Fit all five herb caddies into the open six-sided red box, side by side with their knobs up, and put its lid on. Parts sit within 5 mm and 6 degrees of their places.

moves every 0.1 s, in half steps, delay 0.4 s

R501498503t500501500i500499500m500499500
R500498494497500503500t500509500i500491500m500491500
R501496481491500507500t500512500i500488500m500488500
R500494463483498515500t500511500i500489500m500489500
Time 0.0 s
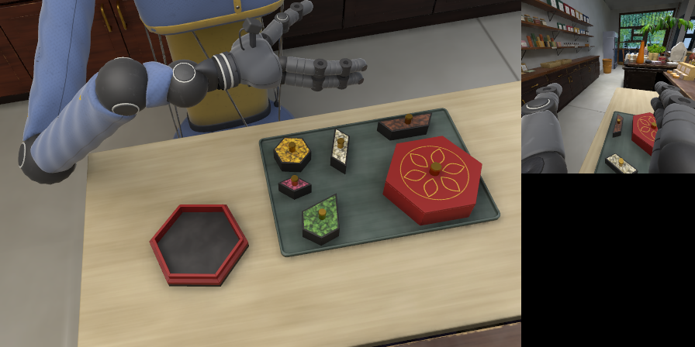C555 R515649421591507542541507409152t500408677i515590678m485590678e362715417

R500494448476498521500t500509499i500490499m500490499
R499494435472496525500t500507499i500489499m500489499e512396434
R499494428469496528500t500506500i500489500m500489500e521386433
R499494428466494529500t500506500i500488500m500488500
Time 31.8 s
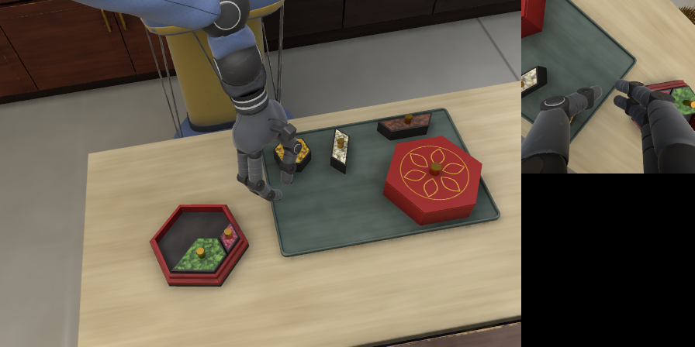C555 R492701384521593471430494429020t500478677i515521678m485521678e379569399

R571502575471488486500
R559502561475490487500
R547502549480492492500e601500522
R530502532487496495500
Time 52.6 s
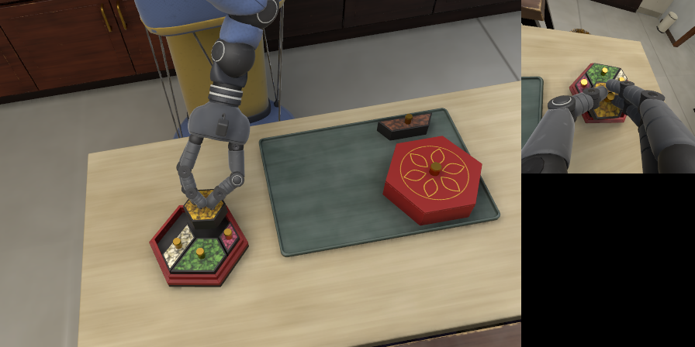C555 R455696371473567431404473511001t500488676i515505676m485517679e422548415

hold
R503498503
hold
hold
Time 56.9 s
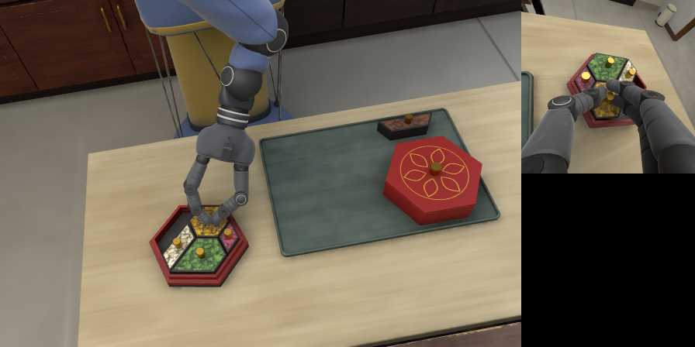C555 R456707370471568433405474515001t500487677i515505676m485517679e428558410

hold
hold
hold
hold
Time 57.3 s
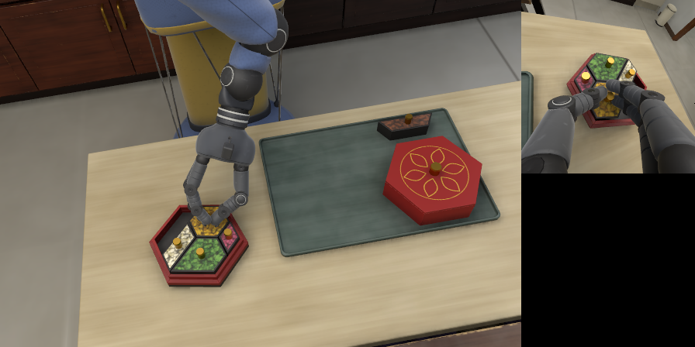C555 R456707370471568433405474515001t500487677i515505676m485517679e427558410

hold
Rt500503499m500495498
Rt500499500m500499500
Rt500498500i500502500m500502500
Rt500497500i500503500m500503500
Rt500497499i500505500m500504499
Rt500492500i500511501m500507500
Rt500493500i500511502m500504500
Rt500495500i500509502m500501500
Ri500505501m500497500
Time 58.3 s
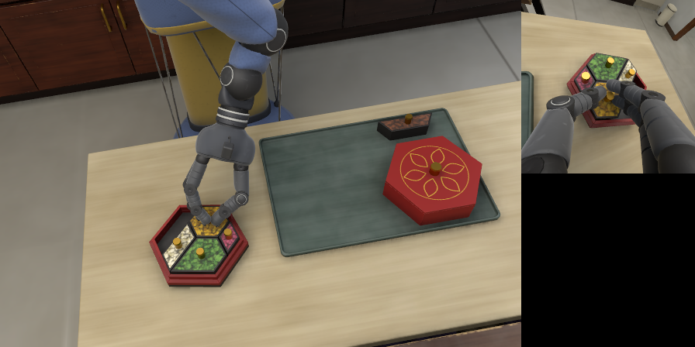C555 R456707370471568433405474515005t500485677i515507676m485519679e427558410

hold
R501490503i500502500
R501476503
R508466508501500498500
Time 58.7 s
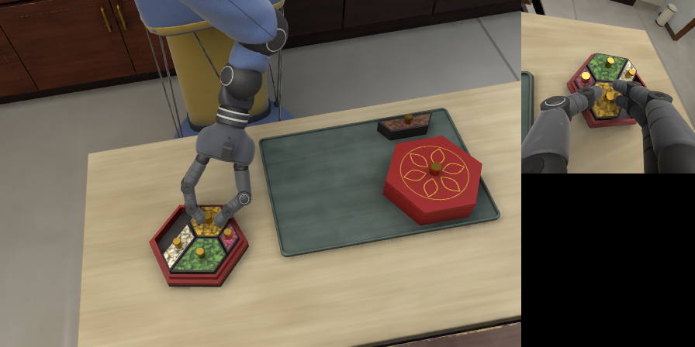C555 R456707370471568433405474515019t500479677i515517678m485524679e427557410

R523464514502504494500
R546470525506508490500
R573484539511512483500e507492509
R591494548513516479500e516502504
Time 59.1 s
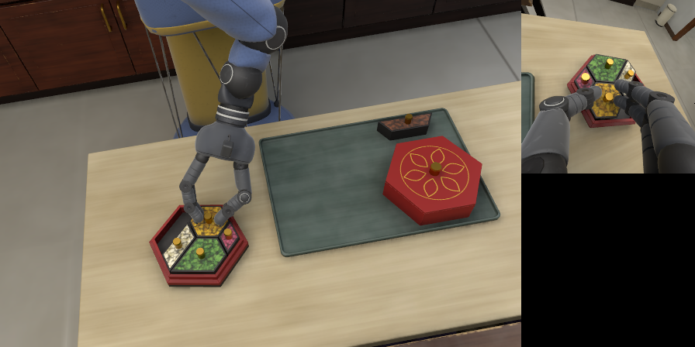C555 R456705370471568433405474515020t500478677i515520678m485521679e426556411

R595496552513518479500e518508499
R593494551513518479500e515512495
R593496551515518478500e515514495
R593498551515520478500
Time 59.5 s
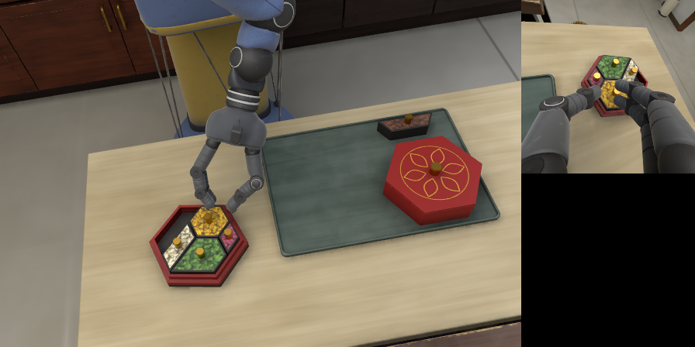C555 R465700375473574438404481519020t500478677i515520678m485521679e425552413

R593496551515520480500
R593496551517520481500
R593496551517520481500
R592498551516520483500e526526494
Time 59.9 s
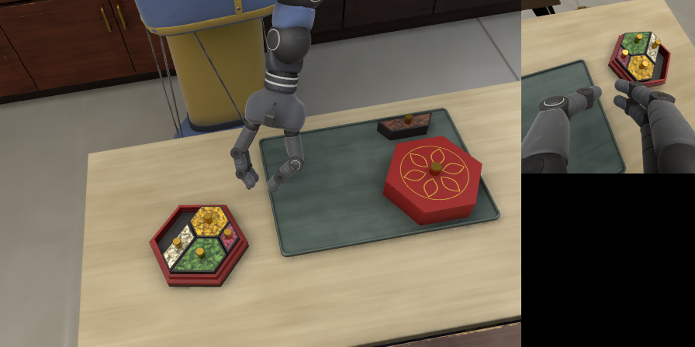C555 R485700385478583448405493530020t500478677i515520678m485521679e430553414

R593498551516522483500e532526496
R595496552518522483500
R593496551517522485500
R592498551517522485500
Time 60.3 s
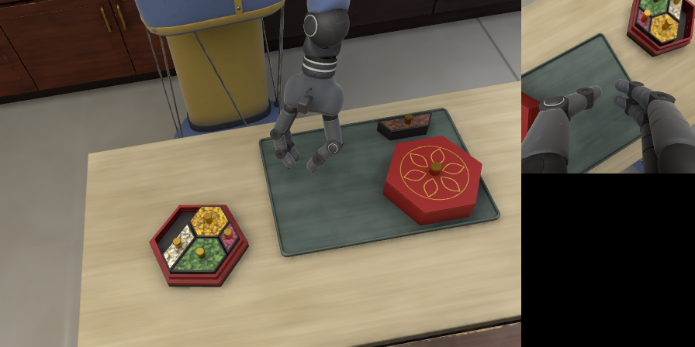C555 R505700396483590461410502544020t500478677i515520678m485521679e435558413

R593498551517522485500
R593498551519522486500
R593500551518522488500e538542496
R589502547518520488500e538540498
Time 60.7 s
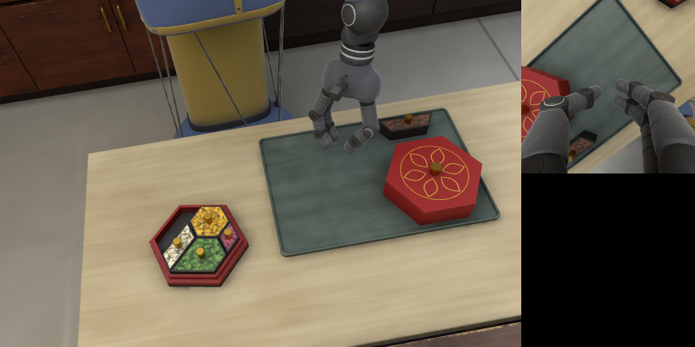C555 R524700407488596474419505558020t500478677i515520678m485521679e443563412

R579502544515518489500
R565504536512516492500
R549508529511514494500
R531510519509510495500
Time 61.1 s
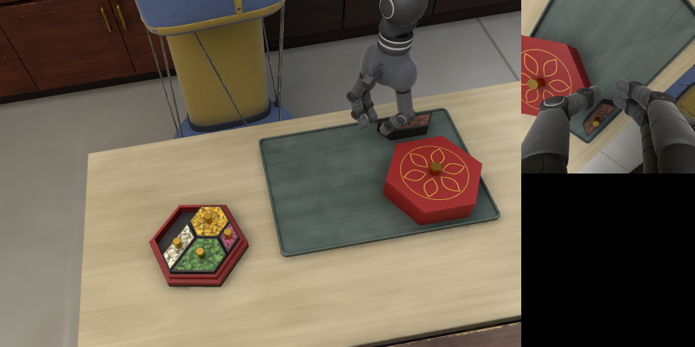C555 R544700418494599488430504571020t500478677i515520678m485521679e451571412

R513512510
R503510503
R499504502
hold
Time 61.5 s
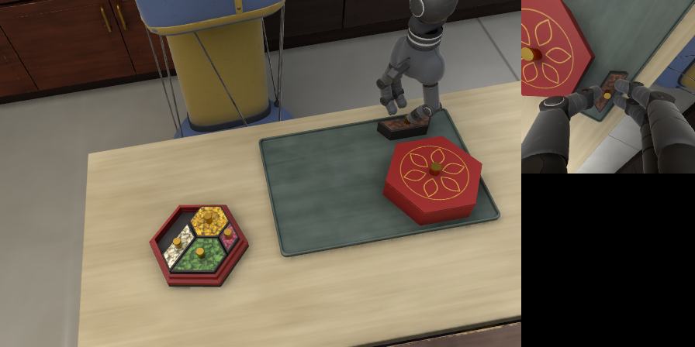C555 R559702425498600498439500580020t500478677i515520678m485521679e458579412

R499500502
hold
hold
hold
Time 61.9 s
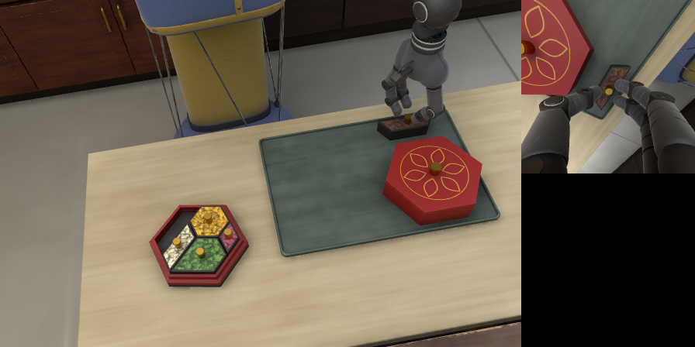C555 R561704426500600500441500581020t500478677i515520678m485521679e459581411

hold
hold
R497498501
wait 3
R499498502
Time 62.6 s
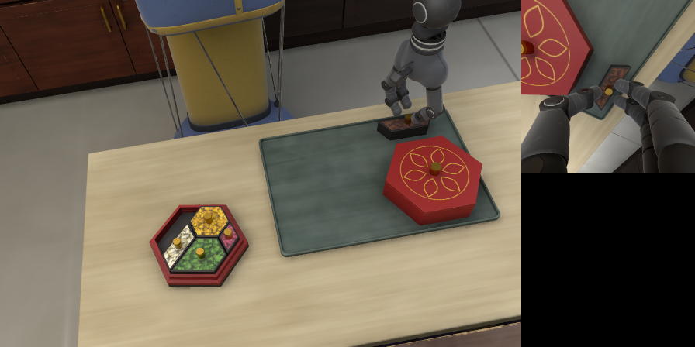C555 R561704426500600500441500581020t500478677i515520678m485521679e459582411

hold
R499502502
R499506502
R499510502
R499510502
R499510502
R499510502
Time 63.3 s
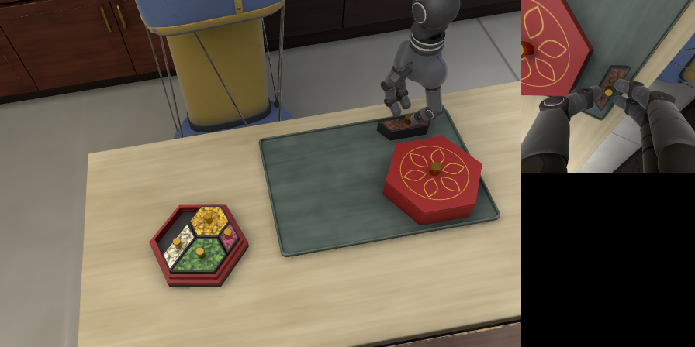C555 R560705426500600500441500581020t500478677i515520678m485521679e459582411

R499510502
R501508503
R501508503
R499506502
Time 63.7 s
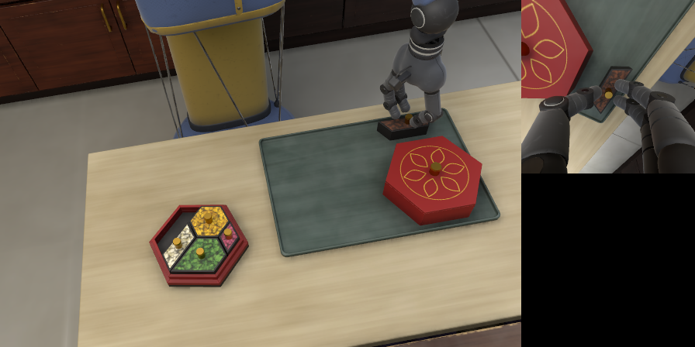C555 R560707426500600500441500581020t500478677i515520678m485521679e459583410

R500506500
R500504500
R499498502
hold
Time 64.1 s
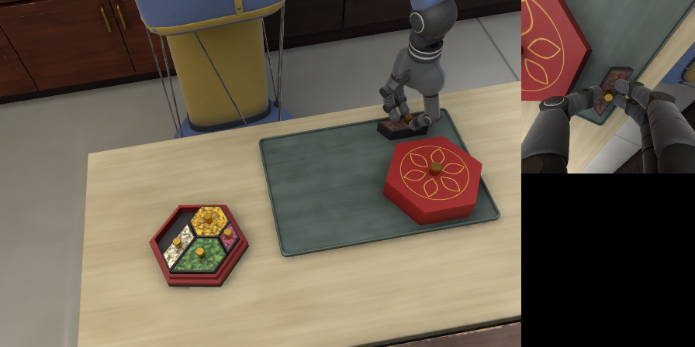C555 R560709426500600500441500581020t500478677i515520678m485521679e460585410

hold
hold
Rm500500499
hold
hold
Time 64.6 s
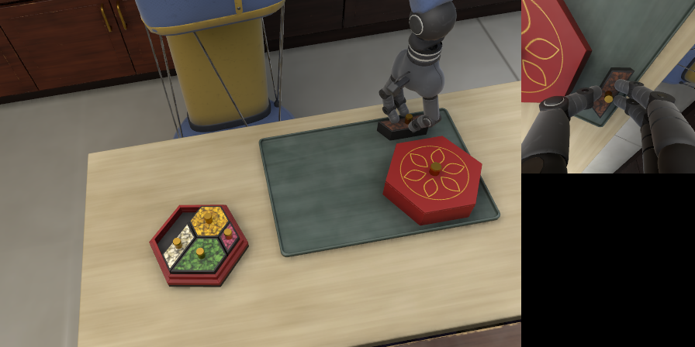C555 R560710426500600500441500581020t500478677i515520678m485520678e460586410

hold
R501496503
hold
hold
hold
R501498503
R503498503
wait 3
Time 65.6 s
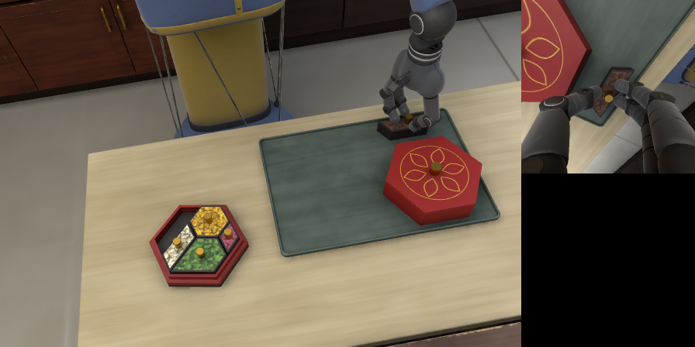C555 R560710426500600500441500581020t500478677i515520678m485521677e460586410

Rt500505500i500496500m500496500
hold
Rt500505500i500496500
Rt500505500i500495500m500496500
Rt500505500m500496500
Rt500505500i500495500
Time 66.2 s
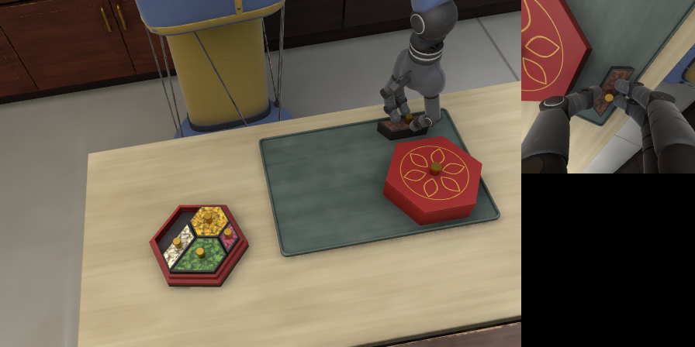C555 R561710426500600500441500581019t500478677i515520678m485520677e460586410

Rt500500499i500495500m500501500
Rt500499500i500495500
Ri500495500
Rt500503499i500500499m500498499
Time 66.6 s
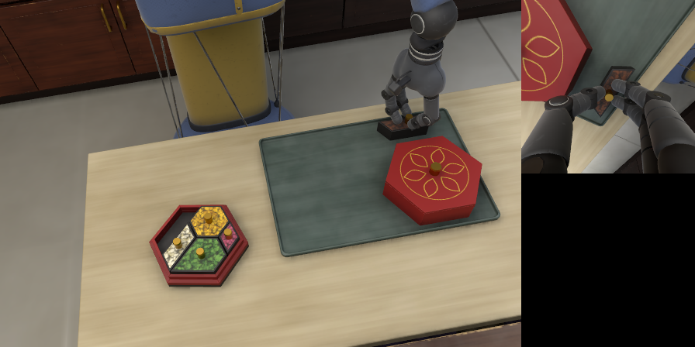C555 R561710426500600500441500581008t500484677i515514678m485516678e460586410

Rt500506498i500499499m500495499
Rt500509497i500498498m500493498
R500490504i500497498m500493498
R500474504500502500500i500497499m500492498
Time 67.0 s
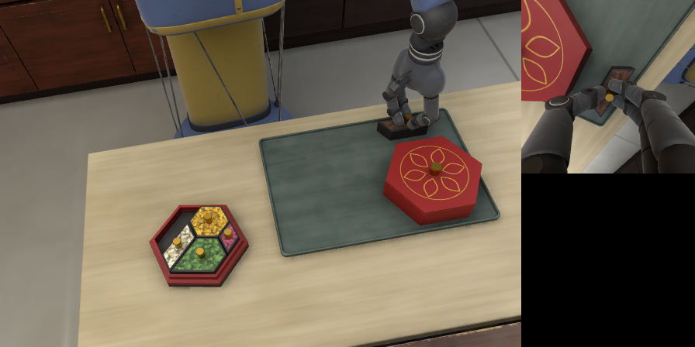C555 R561710426500600500441500581006t500484677i515509678m485517678e460586410

R497456503500510500500
R488440497500522500500m500491497
R470430488500532500500i500499500
R446426478500540500500e440464484
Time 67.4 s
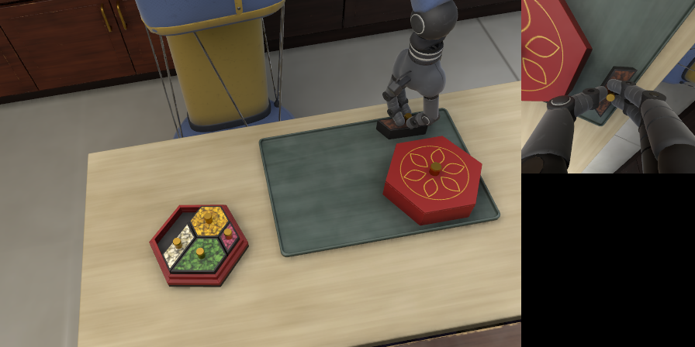C555 R561710427500600500441500581002t500488676i515507676m485517678e460585410

R425436467500546500500e423444488
R412452462502546501500e412450483
R405468457502546501500e405476474
R402482455501548503500
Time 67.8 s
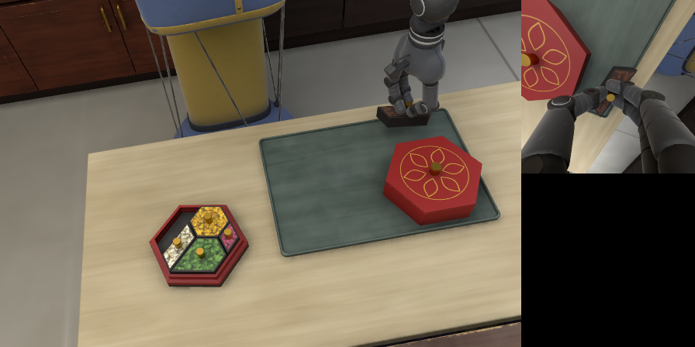C555 R558699426500600500453500588001t500488676i515505676m485517678e455580409

R400490454501548503500e404488476
R402494455502546501500e406474487
R403496458502546501500e404484486
R403498458502546501500
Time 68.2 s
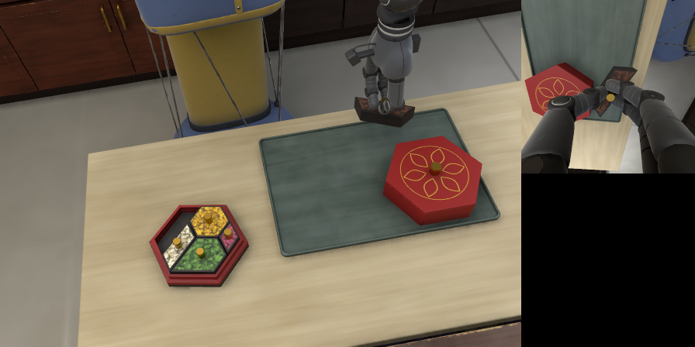C555 R541688418501600500484500599000t500488676i515505676m485517678e436571405

R402498455499546502500
R402498455499546502500
R404498456501546503500e402512490
R403498456502546501500e403512495
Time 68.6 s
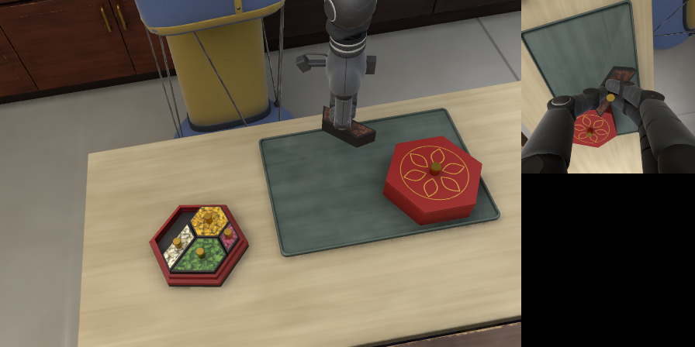C555 R520687408501600500519499598000t500488676i515505676m485517678e415568401

R405498459499546502500e408492508
R402498455499548502500e413478518
R404496456499546502500e411488517
R404494456500546500500e405508511
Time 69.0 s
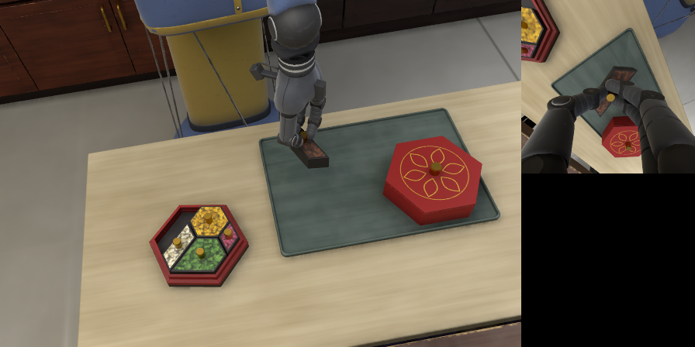C555 R498687398502600500551499586000t500488676i515505676m485517678e393570398

R402498455500546500500e405518511
R402500455500546500500e409520512
R403504458499546502500e412522514
R405506459499546502500e418524516
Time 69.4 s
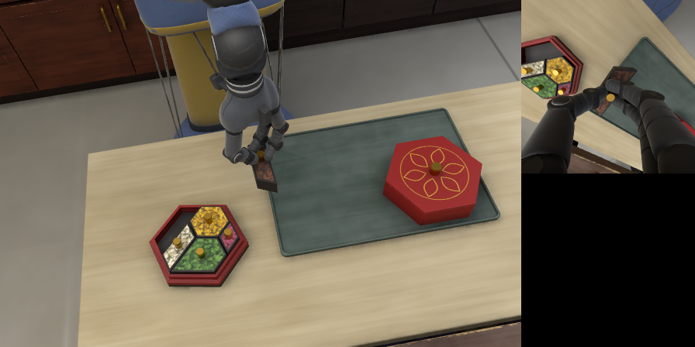C555 R478687389502600500577499564000t500488676i515505676m485517678e373568401

R411512459499544502500e425528514
R420520463500540500500e435530512
R438530472500534500500
R461534484499528502500
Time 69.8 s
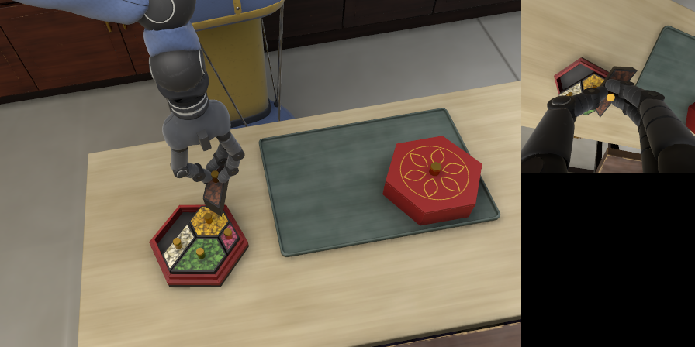C555 R457688379503600499594498535000t500488676i515505676m485517678e353572403

R483532495499518502500t500505498m500490496
R496522498
R501512503
R501504503
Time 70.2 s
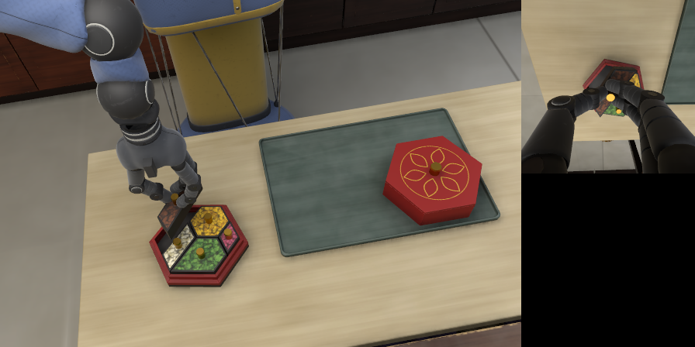C555 R440693371503600499600497506000t500488676i515505676m485517678e339577406

hold
hold
hold
hold
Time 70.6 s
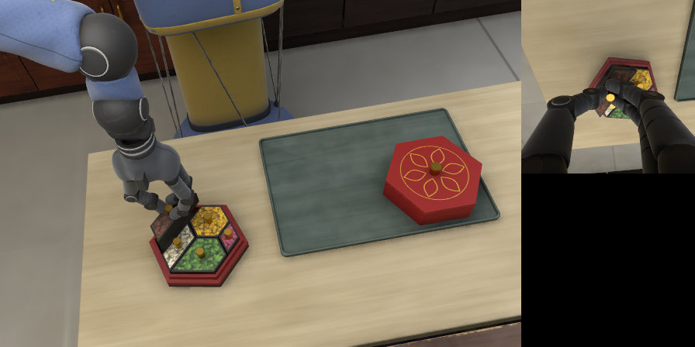C555 R437698370502600499600498498000t500488676i515505676m485516678e338581405

hold
R503496503
R505496504
hold
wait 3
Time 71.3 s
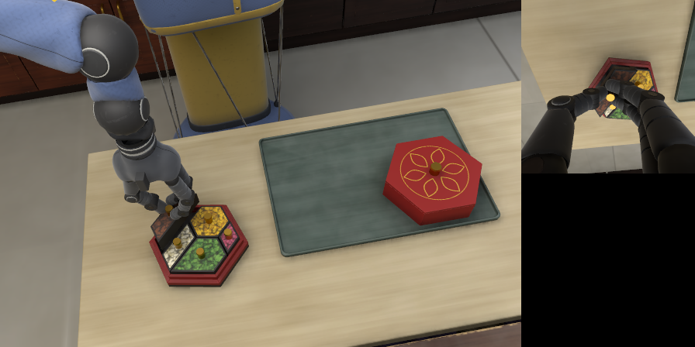C555 R437699370502600499600498499000t500488676i515505676m485516678e338581405

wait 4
R499498502499502502500
R496498500501504503500
R496498500501504503500
R497502501
R499506502
R501506503
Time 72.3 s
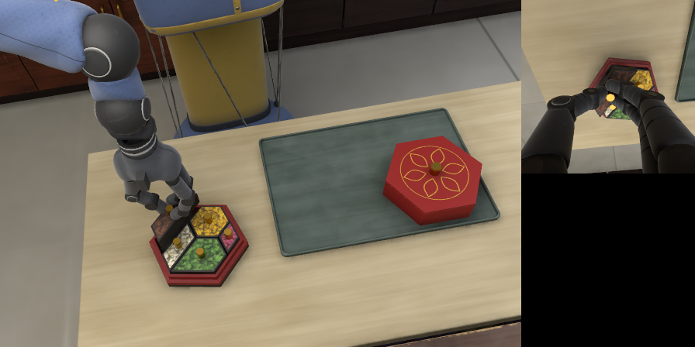C555 R437699370501600499600499498000t500488676i515505676m485516678e338581405

R501506503
R501506503
R504504502
R504502500
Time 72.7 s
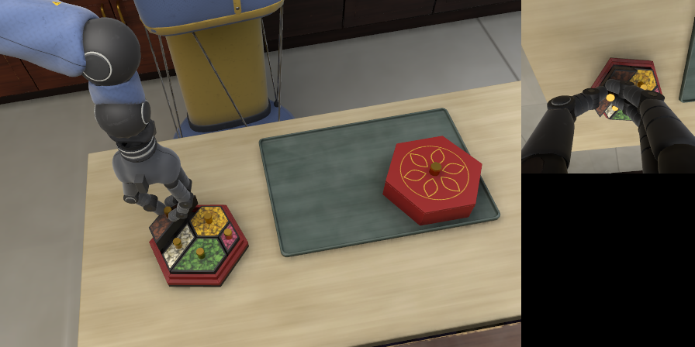C555 R436700370501600499600499496000t500488676i515505676m485516678e338582405

R506500500
R506498500
R506498500
R502502501
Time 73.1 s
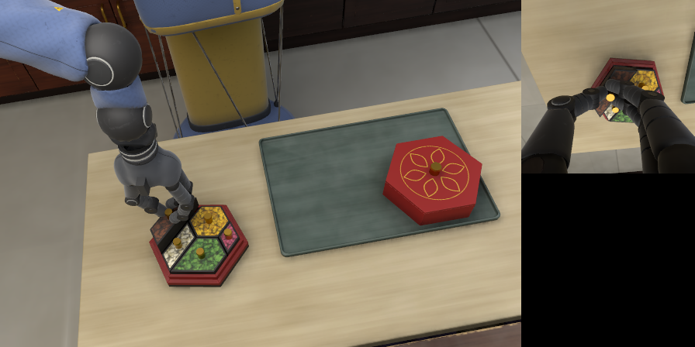C555 R436702370501600499600499496000t500488676i515505676m485516678e339583404

R502504501
R502506501e503502499
R501506503
R501504503
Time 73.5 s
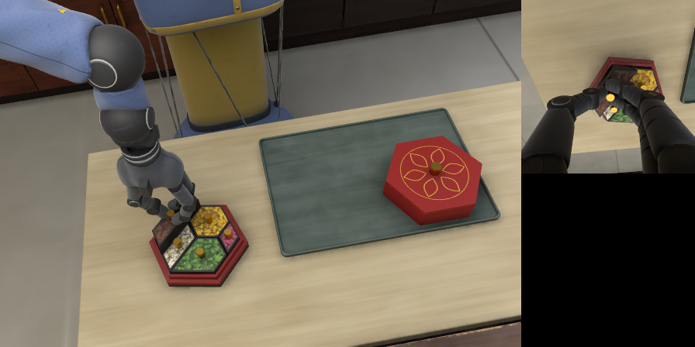C555 R437702370500600499600500496000t500488676i515505676m485516678e340583404

R501504503
R501504503
R501506503
R501506503
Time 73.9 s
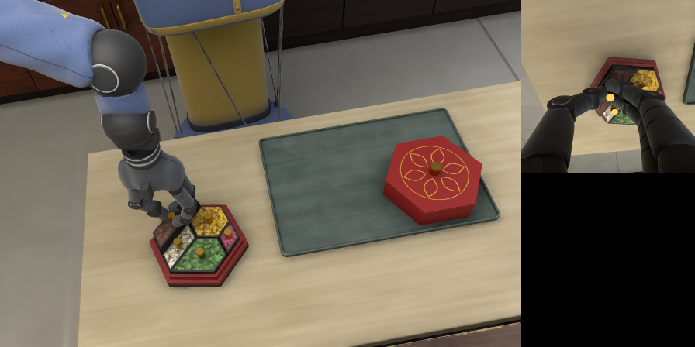C555 R437704369500600499600500496000t500488676i515505676m485516678e340583403

R500506504
R500504504
R501504503
R502504501
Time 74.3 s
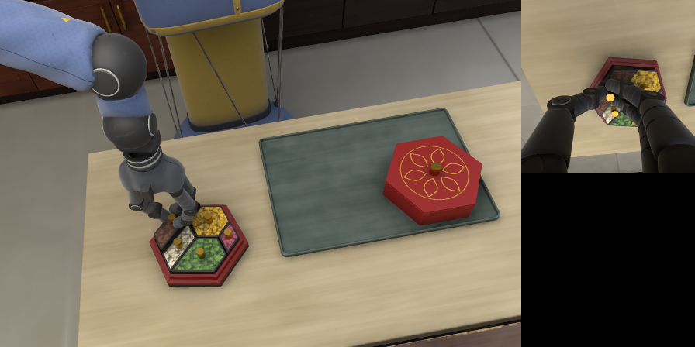C555 R437706369500600499600500496000t500488676i515505676m485516678e340584403

R501504503
R501504503
R501504503
R501504503
